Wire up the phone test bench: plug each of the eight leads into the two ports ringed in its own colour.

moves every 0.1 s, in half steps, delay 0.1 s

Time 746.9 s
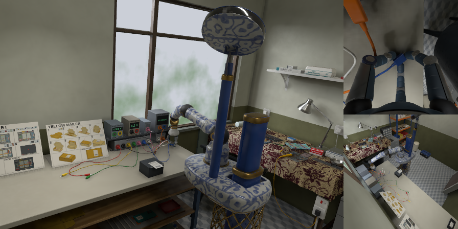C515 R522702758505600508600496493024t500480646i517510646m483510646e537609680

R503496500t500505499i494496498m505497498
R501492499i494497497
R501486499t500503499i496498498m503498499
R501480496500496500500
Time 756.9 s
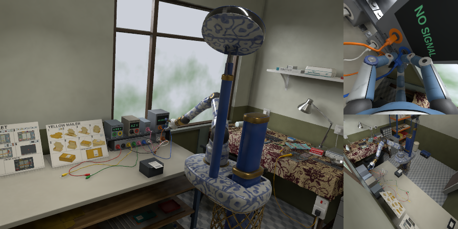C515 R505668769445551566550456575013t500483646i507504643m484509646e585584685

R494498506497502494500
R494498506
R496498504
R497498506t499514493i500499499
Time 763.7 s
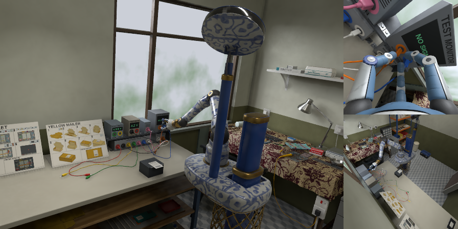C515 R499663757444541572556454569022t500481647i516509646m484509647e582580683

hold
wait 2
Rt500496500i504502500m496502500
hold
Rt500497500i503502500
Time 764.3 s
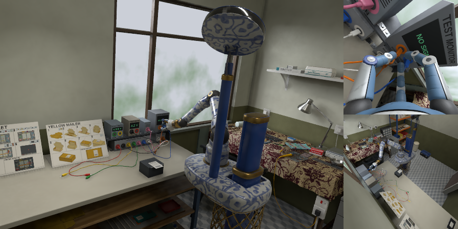C515 R498664758444540572556454569023t500480647i517510647m483510647e582581683

hold
hold
hold
R504496496
R510492487
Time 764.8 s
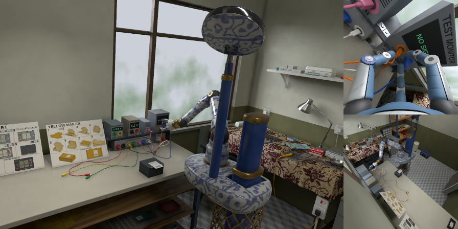C515 R498664758444540572556454569030t500477647i520511647m480512647e582581683

R514488480
R516486479
R520480477
R524476470
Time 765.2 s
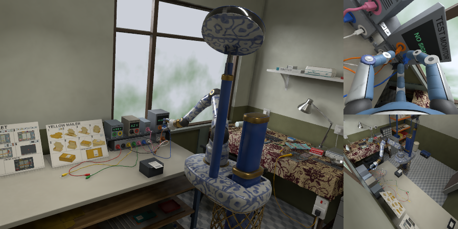C515 R502661753444540572556454569030t500477647i520511647m480512647e584577681

R524474470
R518480476
R511490486
hold
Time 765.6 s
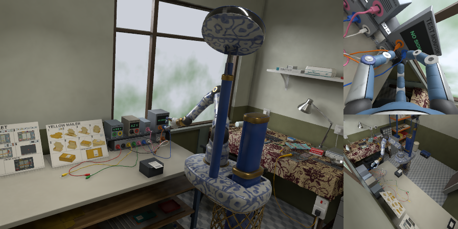C515 R506657748444540572556454569030t500477647i520511647m480512647e587571676

hold
R500498500
hold
B500501500
B500505500
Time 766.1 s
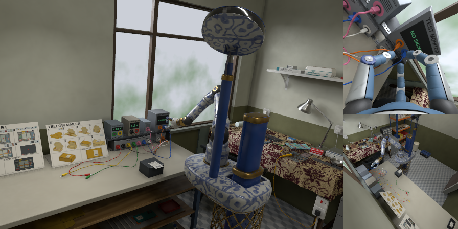C515 R506656747444540572556454569030t500477647i520511647m480512647e588570676

B500511500
B500517500
B500523500
B500528500
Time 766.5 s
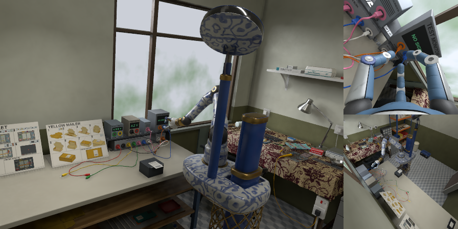C515 R503656745444540572556454569030t500477647i520511647m480512647e585570673

B500533500
R499500499 B500537500
B500542500
B500546500
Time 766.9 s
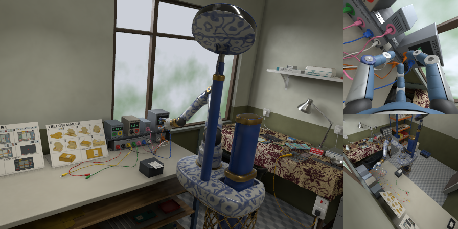C515 R492656736444540572556454569030t500477647i520511647m480512647e574570665

B500549500
B500552500
B500555500
B500558500
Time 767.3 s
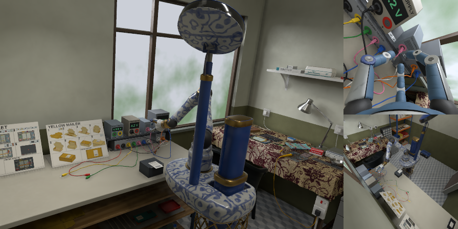C515 R476656724444540572556454569030t500477647i520511647m480512647e557570652

B499559500
B499560500
B500560500
B500560501
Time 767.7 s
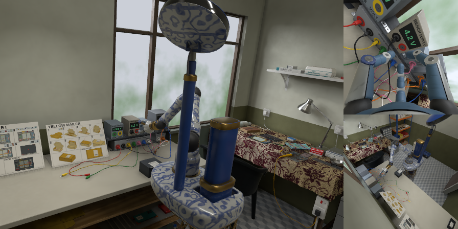C515 R458657710444540572556454569030t500477647i520511647m480512647e537570636

B500559500
B500558500
B500557500
B500554500
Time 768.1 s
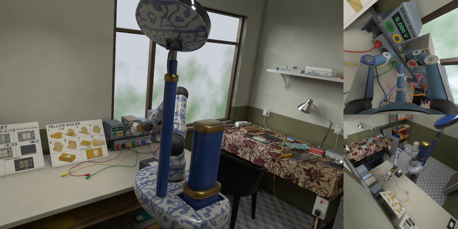C515 R435656692444540572556454569030t500477647i520511647m480512647e517570620

B500552500
B500548500
B500544500
B500540500
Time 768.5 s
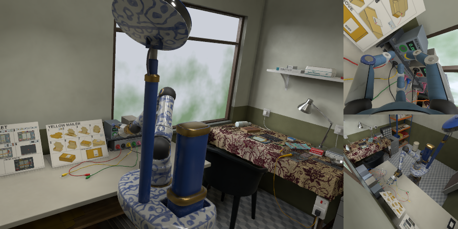C515 R417656678444540572556454569030t500477647i520511647m480512647e499570606

B500535500
B500530500
B500525500
B499520500
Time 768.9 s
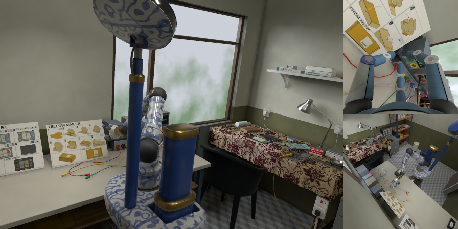C515 R405656668444540572556454569030t500477647i520511647m480512647e487570597

B499514501
B500508500
hold
hold
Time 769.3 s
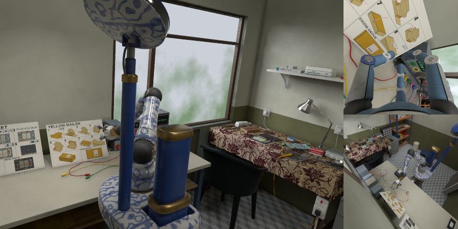C515 R400656664444540572556454569030t500477647i520511647m480512647e482570592

hold
hold
hold
hold
R496502499500498497500
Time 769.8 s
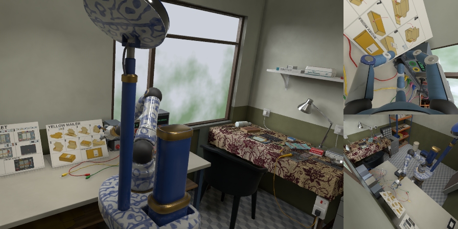C515 R400656664444540572556454569030t500477647i520511647m480512647e482570593

R486512494499492493500
R467528487497484483500
R449544477496472470500
R433556465494462460500
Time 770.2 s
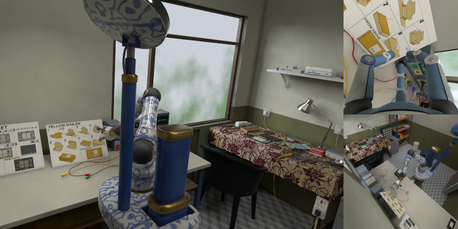C515 R397660663442545568548452573030t500477647i520511647m480512647e479571593

R422564451494450452500
R416566436494440446500
R418560424496432442500
R421548412497426441500e394506470
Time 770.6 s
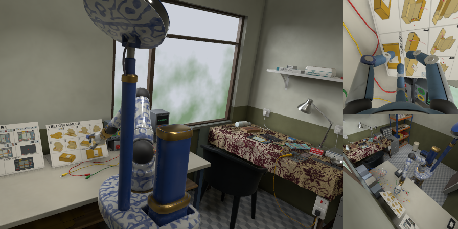C515 R383672654440564549510445583030t500477647i520511647m480511647e463573593

R428536403497420441500e390508458
R436518397496418445500e394508448
R446502393496420448500e401508441
R455488395497424455500e412506438
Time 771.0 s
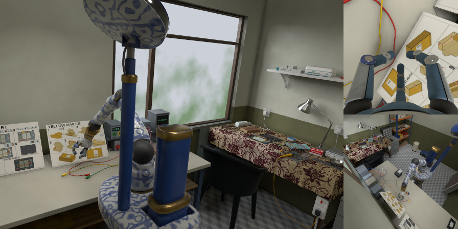C515 R365683631458590514435460565030t500477647i520511647m480511647e440574585

R465478402497430460500e424508438
R472470412496438465500e438508441
R480470426497450472500e452508449
R486474443497464480500e466504460
